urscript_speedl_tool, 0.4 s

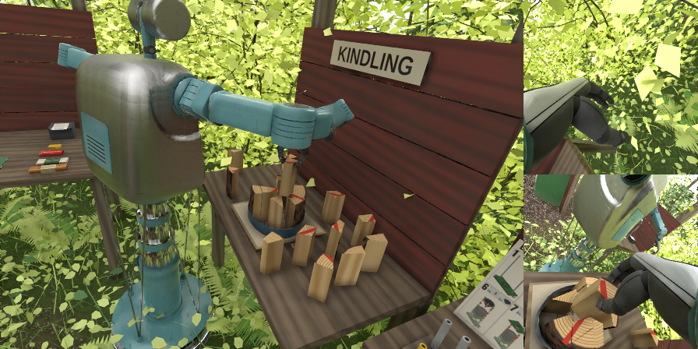R 130 400 884, -10 99 4, -92 -11 38, 36, tips 16 21 124, 21 71 125, 4 74 125. L -513 452 1531, 0 100 0, -20 0 -98, 62, tips 15 -8 124, 21 -85 126, 4 -85 126. Base. Camera 1487, 4 46 89, 100 -8 0

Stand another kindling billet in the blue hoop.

speedl(in_tool([0.048, 0.135, 0.016, 0.00, 0.14, -1.39]), a=5) # right
rq_move(200) # right
set_thumb([-0.005, -0.002, 0.000]) # right
set_index([0.000, 0.000, 0.000]) # right
set_middle([0.000, 0.000, 0.000]) # right
speedl(in_tool([0.000, 0.000, 0.000, 0.00, 0.00, 0.00]), a=5) # left
rq_move(91) # left
set_thumb([0.000, 0.000, 0.000]) # left
set_index([0.000, 0.000, 0.000]) # left
set_middle([0.000, 0.000, 0.000]) # left
set_base([0.000, 0.000, 0.000])
